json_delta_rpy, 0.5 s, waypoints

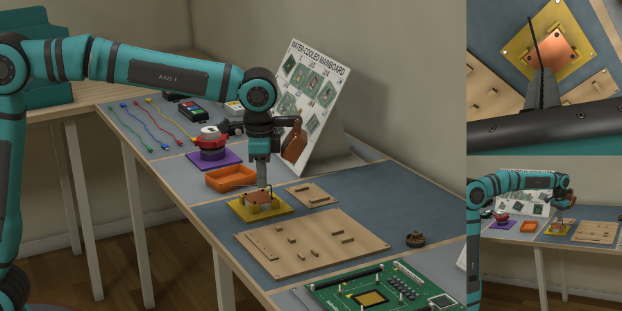R 603 398 67, -6 3 -100, -53 85 5, 2. Camera 1596 -920 763, -59 73 -35, 79 60 -8

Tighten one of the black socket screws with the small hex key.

{"arm": {"position": {"x": -2.0, "y": 4.1, "z": 0.4}, "rotation": {"roll": -0.4, "pitch": 0.4, "yaw": -14.0}, "grip": 0.00}}
